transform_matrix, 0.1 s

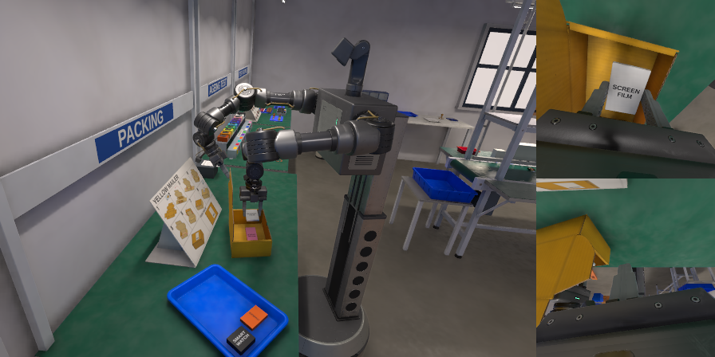R 523 -150 193, -53 19 -83, -11 -98 -15, 0. L 431 42 102, 0 0 -100, -100 2 0, 54. Base. Camera 610 1115 774, -20 -89 -42, -98 18 8
right matrix: 0.840 -0.114 -0.531 0.523 -0.015 -0.982 0.187 -0.150 -0.543 -0.149 -0.827 0.193; gripper: 0.000
left matrix: -0.016 -1.000 -0.003 0.431 -1.000 0.016 0.002 0.042 -0.002 0.003 -1.000 0.102; gripper: 0.054
base: 0.000 0.000 0.000

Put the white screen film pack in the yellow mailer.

right matrix: 0.839 -0.114 -0.531 0.523 -0.015 -0.982 0.186 -0.149 -0.543 -0.148 -0.826 0.193
left matrix: -0.015 -1.000 -0.002 0.432 -1.000 0.015 0.000 0.042 0.000 0.002 -1.000 0.063; gripper: 0.053
